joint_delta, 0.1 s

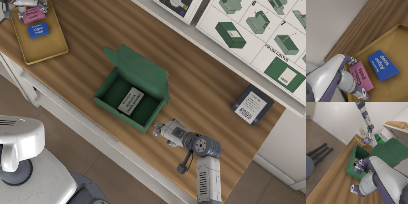R joints 43 65 -55 105 114 -60 -66, 449 -212 974, 0 21 -98, 3 98 21, 36, tips 15 21 124, 24 72 125, 6 72 125, -10 41 66, -21 39 60. L joints 52 66 -70 54 121 -47 -62, 569 551 880, 0 0 -100, -87 49 0, 92, tips 15 7 125, 23 -102 126, 7 -97 126, -10 -40 66, -21 -39 59. Torso joints 777. Base. Camera 64 -320 2385, 31 15 -94, 60 -80 7

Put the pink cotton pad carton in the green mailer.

R500500500500500500500501t500499500i500500500m500501500r500500500l500500500 L500500500500500500500481t500487503i500503501m500504500r500500498l500500498 B500500500
